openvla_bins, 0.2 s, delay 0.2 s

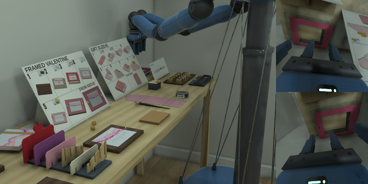R 23 -279 2424, 0 96 28, -42 26 -87, 49. L -20 -241 2303, 0 96 28, -43 26 -87, 49. Base. Camera 1371, 0 -96 -28

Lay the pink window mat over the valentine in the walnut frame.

128 143 133 128 128 128 134 128 143 132 128 128 128 133 128 128 128
